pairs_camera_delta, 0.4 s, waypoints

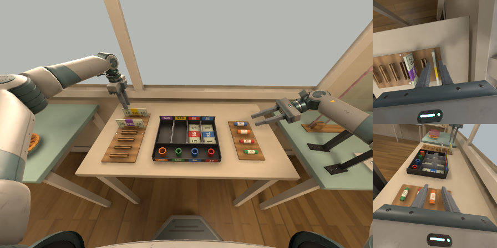R 366 -22 655, -87 33 37, 1 -73 68, 44. L -372 -118 773, 0 68 73, 3 -73 68, 26. Base. Head 0 47. Camera 584, 0 -68 -73

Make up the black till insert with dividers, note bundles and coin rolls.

R: position x=+0 y=+0 z=+0 | L: position x=+3 y=+20 z=+20 rotation rx=-0.1 ry=+0.0 rz=-0.7 | base forward=+0 left=+0 turn_left=+0.0
